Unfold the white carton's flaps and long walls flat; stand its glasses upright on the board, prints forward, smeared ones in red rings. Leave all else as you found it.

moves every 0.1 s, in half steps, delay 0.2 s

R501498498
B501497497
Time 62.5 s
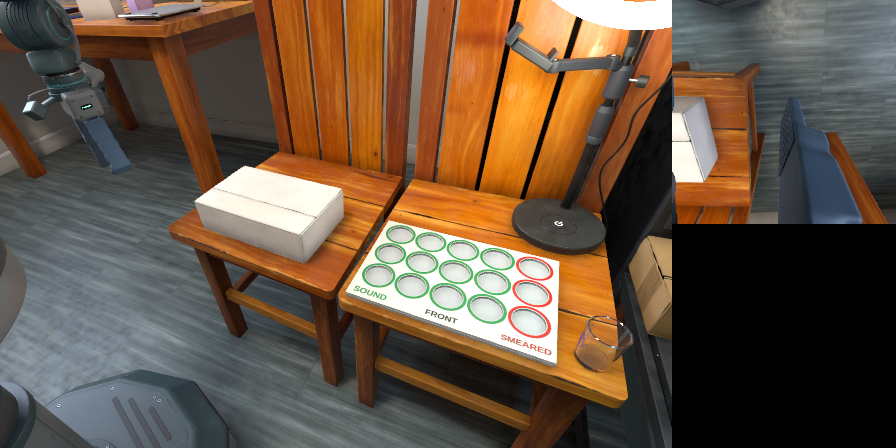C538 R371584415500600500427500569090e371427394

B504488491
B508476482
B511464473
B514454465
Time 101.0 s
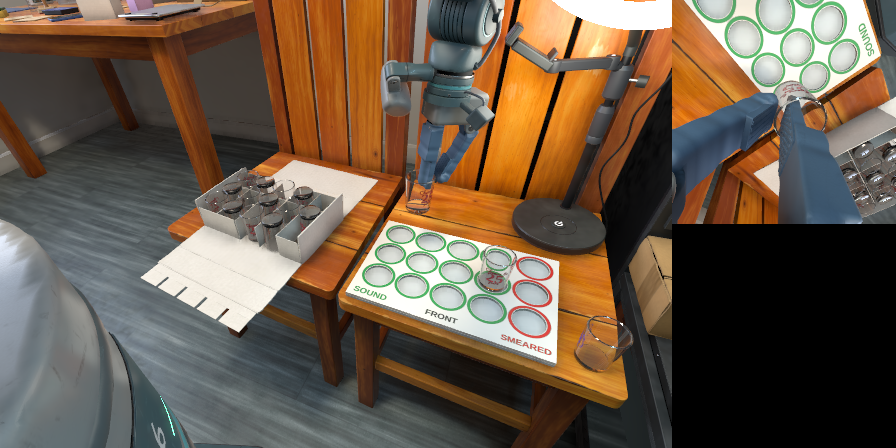C538 R532586382489599497401489488008e492456333

R612506440503582497500
R594526450503570499500
R570548462503552499500
R537564480501528498500
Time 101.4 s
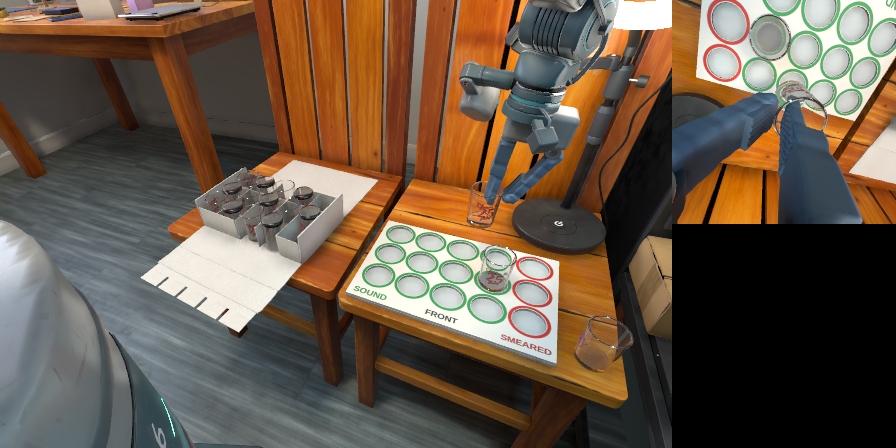C538 R557588369491599504412490547008e505461322

R514562492
R498538499
R497512501
R497496501501500498500
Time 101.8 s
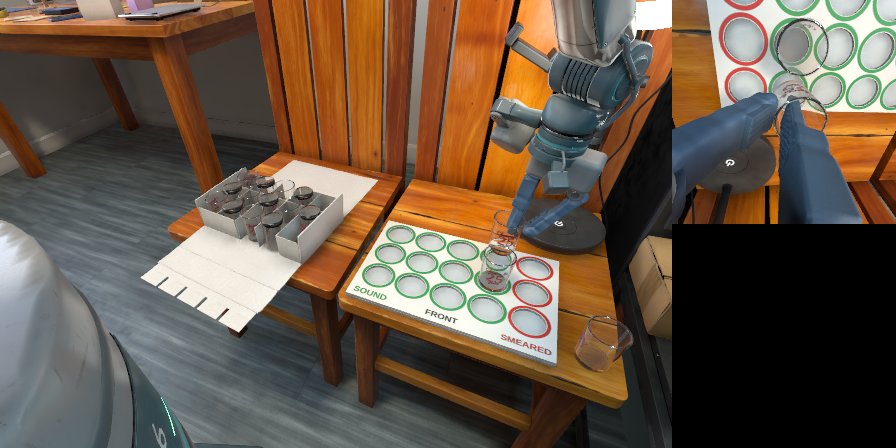C538 R564601366491599506422489562008e512473318

R498496499
R498500499500502500500
R498514499500510500500
R496530499502518501500
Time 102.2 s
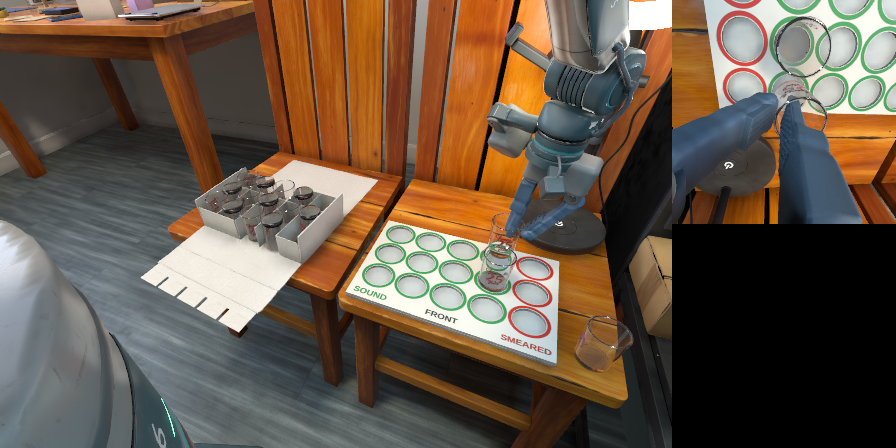C538 R564602366492599507422490562008e512474318

R496530499502514501500
R499520497
R500506500
hold
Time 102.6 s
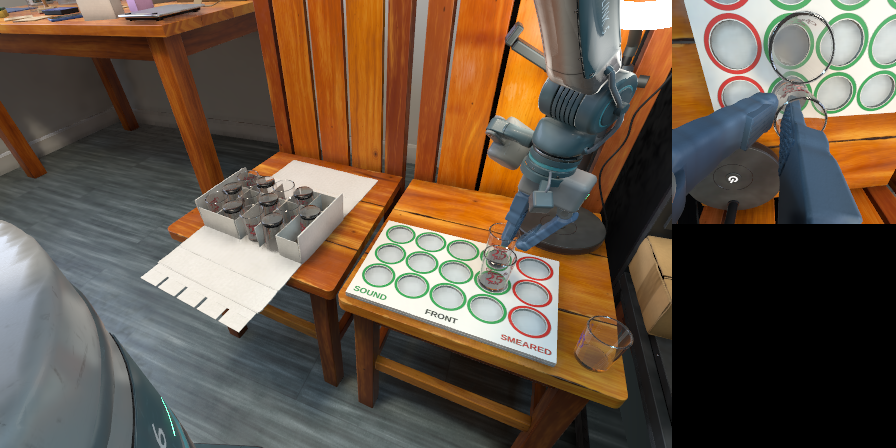C538 R563608366492599508429489569008e512478318

hold
R498500499500500500509
hold
hold
hold
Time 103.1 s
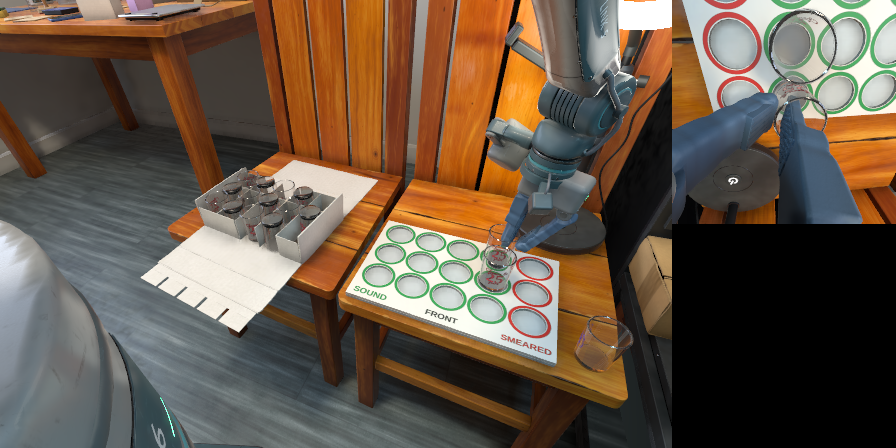C538 R564608366492599508429489569008e512480319

hold
hold
hold
R497494501
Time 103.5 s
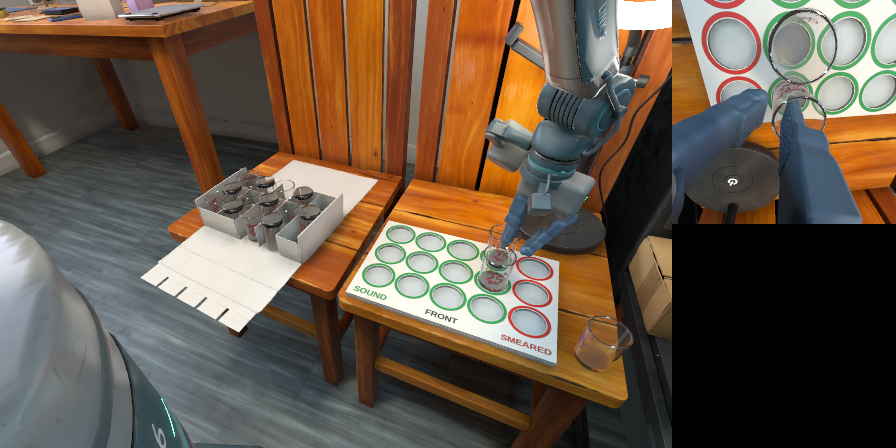C538 R563608366492599508429489569017e512480319

R495486502
R495460502
R489434502500496500500
R459434508498480499500
R422452515496460499500
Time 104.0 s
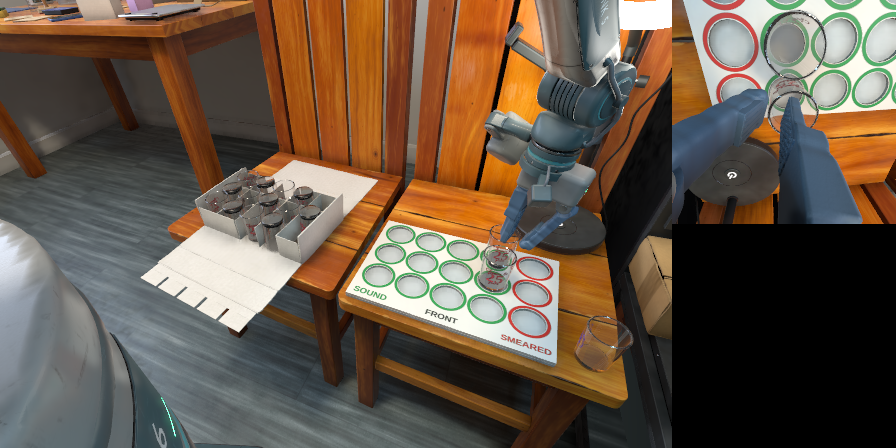C538 R563603367492599508428489569017e512477319

R397474523496446499500
R386488523496440499500
R382498524498438499500
R384498525498436499500
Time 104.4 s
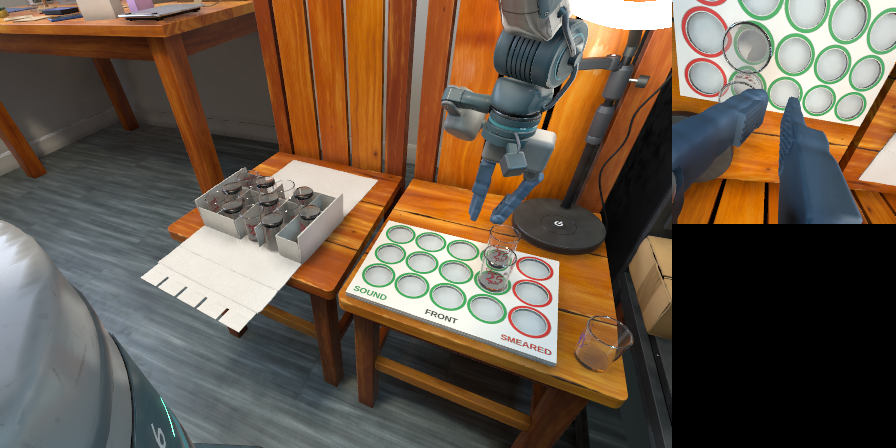C538 R546595370492600503411492544017e504462323

R384496525501436498500
R383496526501436498500
R383496526501434498500
R385496527501432498508
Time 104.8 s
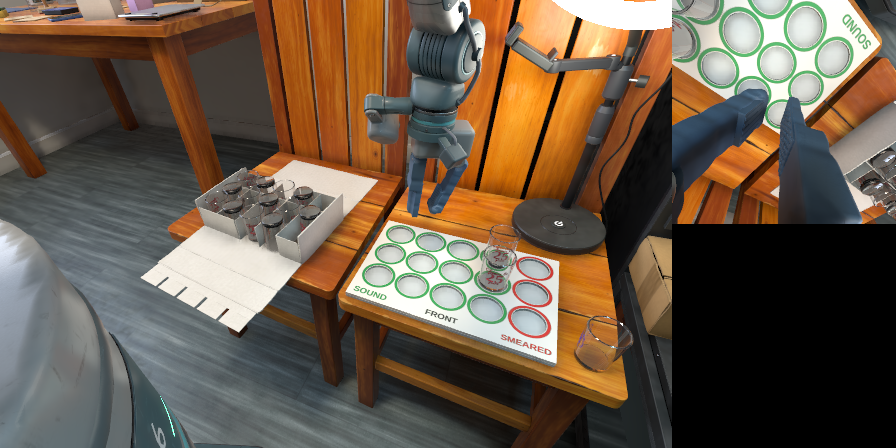C538 R521595376494600499400494499017e492454332

R384498525503432499500
R386500525503432499526
R385504527503432497500
R389508527505434498516
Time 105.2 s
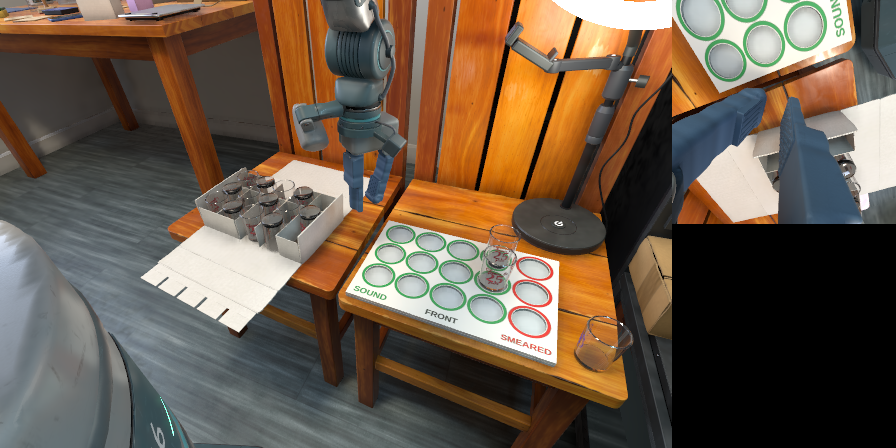C538 R496595382497600498413496450027e477449340

R407508520504444500500
R432504515504458500500
R463500507502478501500
hold
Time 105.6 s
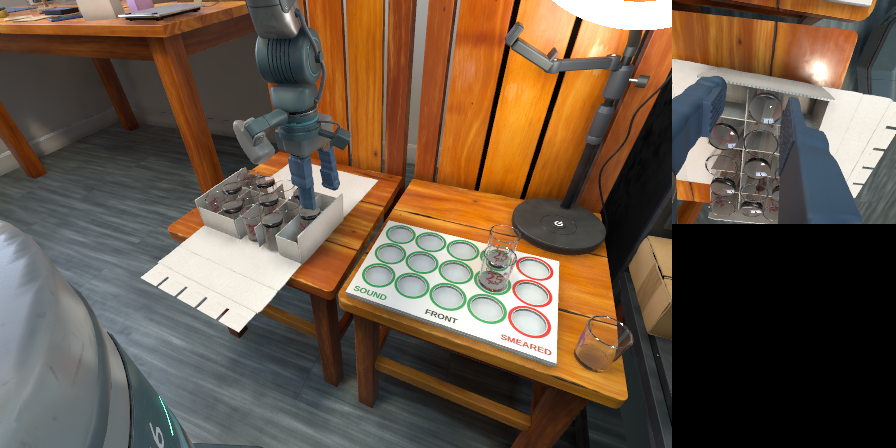C538 R476597387500600499440500420054e462447346

hold
hold
R500520500
R499542502
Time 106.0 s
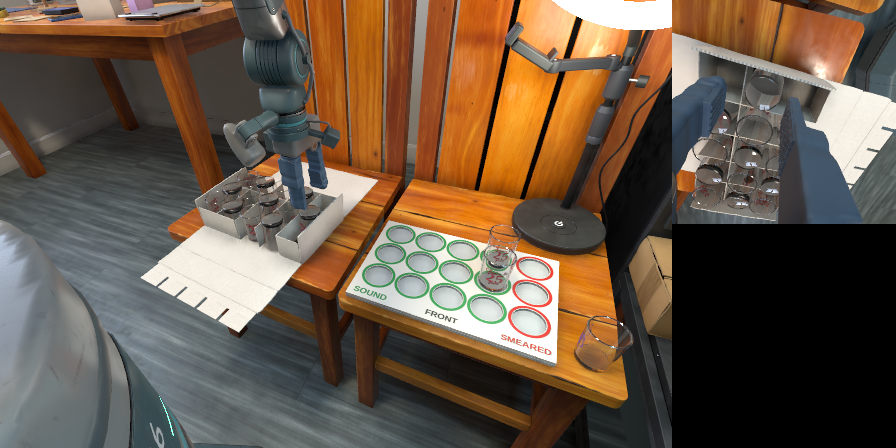C538 R472597388500600500449500414054e459447347

R498548499
R498536499
R500522500
R502508501
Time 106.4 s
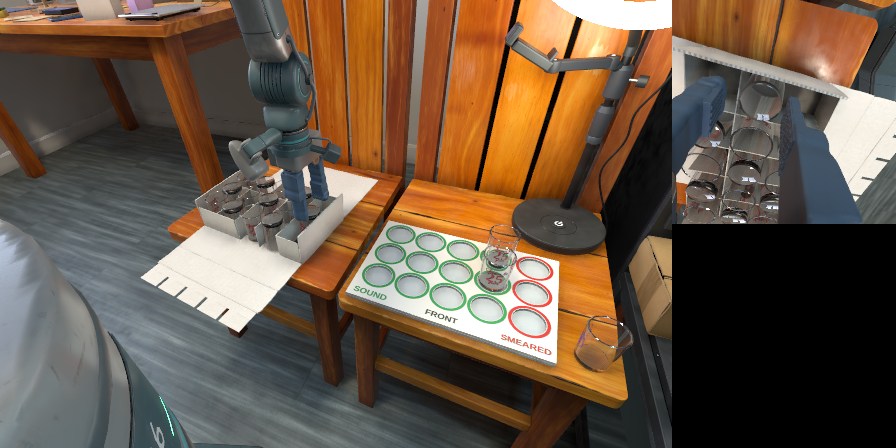C538 R472605388500600500448500414054e460454349

hold
R500496500
R500498500502500501484
hold
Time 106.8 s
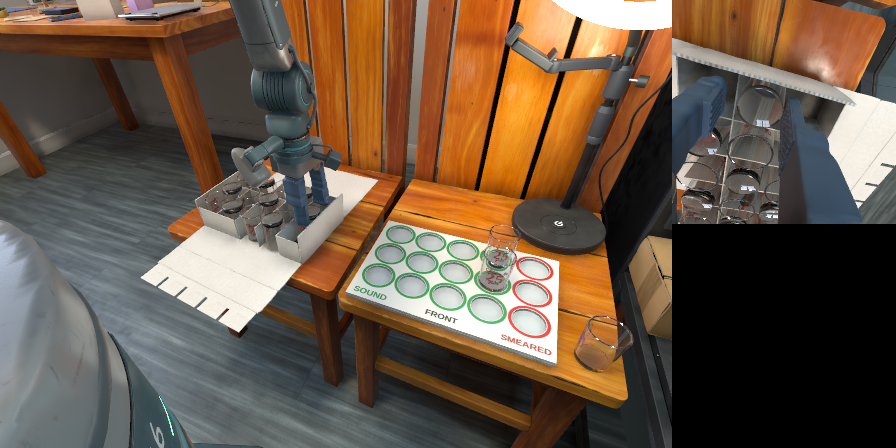C538 R472608389500600500448500414054e460457350

hold
hold
hold
hold
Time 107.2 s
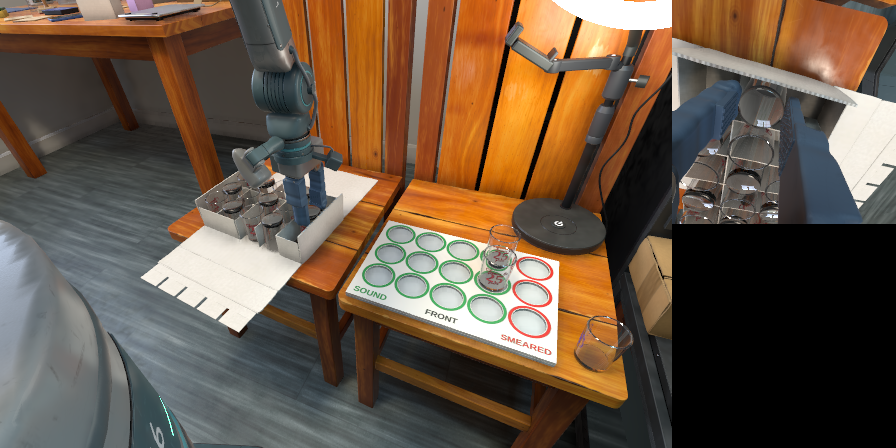C538 R472608389500600501448500414041e460457350

R499496497500500500497
R499496497500500500497
R500496500500500500497
R500496500501500498497
R501498498501500498497
R499496497500500500497
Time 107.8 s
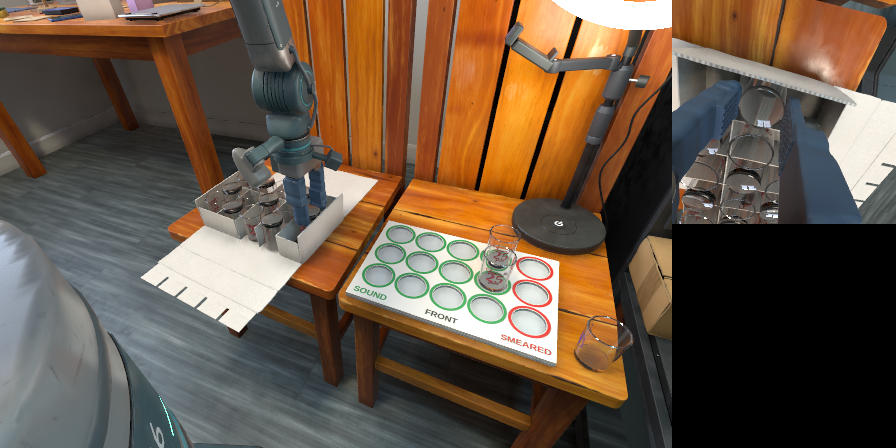C538 R472608389500600500448500414041e460457350

hold
R500496500500500500497
hold
R498498499500500500497
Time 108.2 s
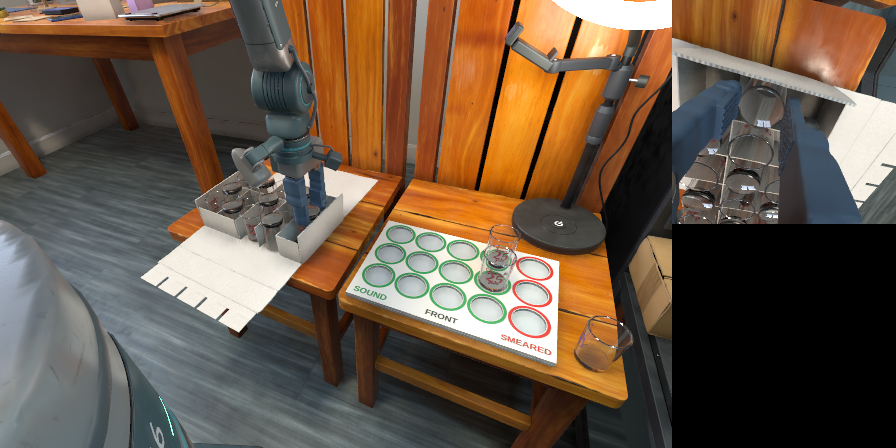C538 R472608389500600500448500414041e460457350

R499492497500500500497
R499460497500500500497
R499424497
R495400496501498496497
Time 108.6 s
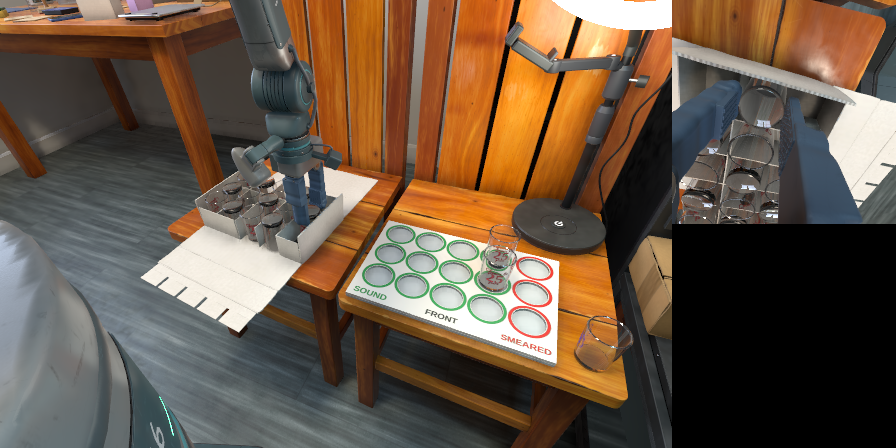C538 R472607389500600500448500414041e460456350

R488400491503494493500
R475432486509488488500
R464470482514484486500
R458494480518482487500
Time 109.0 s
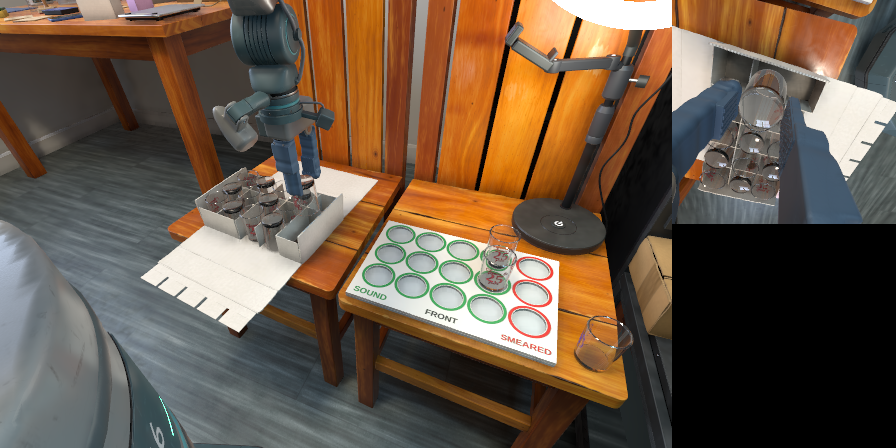C538 R470587388504600503451504413041e457441344

R435500473528484504500
R409506464540488524500
R415506464538494536500
R432508466525500541500
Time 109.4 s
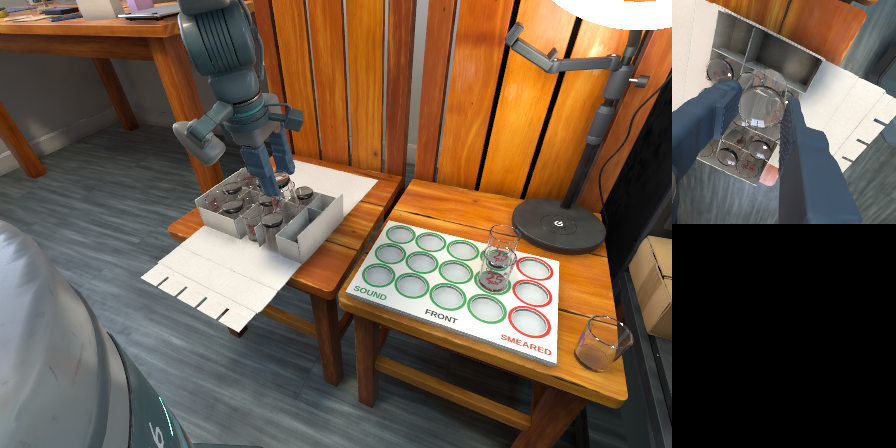C538 R459586383504598520462520410041e450433342

R445504477517500545497
R446504478514500552500
R439506475511502568500
R438512470507504577500
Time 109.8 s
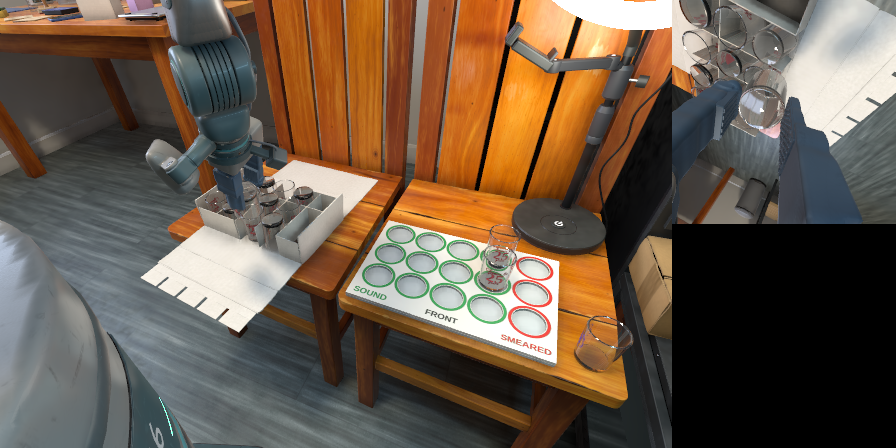C538 R445588378477590538456525414041e455435341

R455542472501500566500
R478572479500498545500
R497584484500498523500
R511578487500500506497
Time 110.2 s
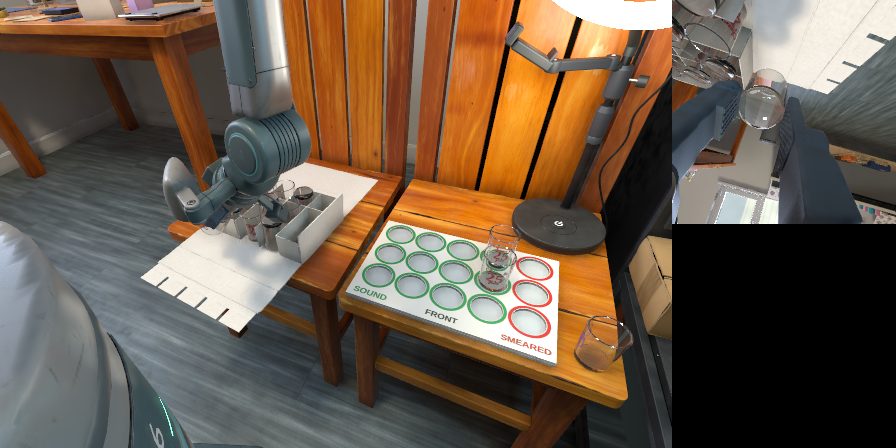C538 R434594372438568540448503414041e471452344

R519562488500502500497
R522546487501502498497
R525536484
R523528485
